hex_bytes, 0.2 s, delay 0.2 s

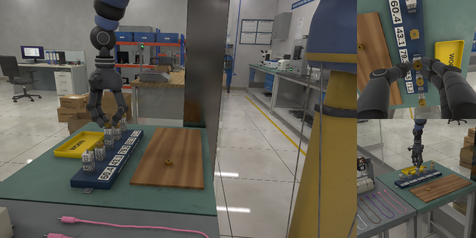R -231 241 713, -1 100 0, -97 0 25, 18, tips 0 -21 176, 15 19 179, -15 20 178. Base. Camera 373, 1 31 95, 100 -3 0

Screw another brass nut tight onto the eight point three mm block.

800800800800800800FF98008477D18007787E38007CD7E2800800800
